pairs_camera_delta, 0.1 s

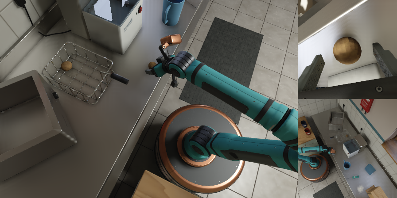R 28 -158 959, -45 -12 89, -75 58 -30, 83. Camera 1744, 6 -40 -92

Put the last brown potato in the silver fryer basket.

position x=-6 y=-2 z=+13 rotation rx=+0.0 ry=-0.1 rz=+0.0
